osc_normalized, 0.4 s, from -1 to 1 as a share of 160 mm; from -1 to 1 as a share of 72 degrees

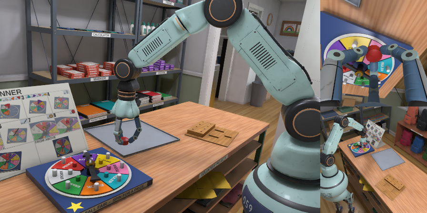R 450 -286 120, -1 0 -100, -40 92 1, 27, tips 0 -21 145, 19 11 146, -19 11 145. Base. Camera 570 582 502, -26 -93 -27, -97 24 10

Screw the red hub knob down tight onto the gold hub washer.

[0.426, 0.258, -0.010, 0.000, -0.001, 0.225, 0.83, 0.000, 0.000, 0.000, 0.000, 0.000, 0.000, 0.000, 0.000, 0.000, 0.000, 0.000, 0.000]
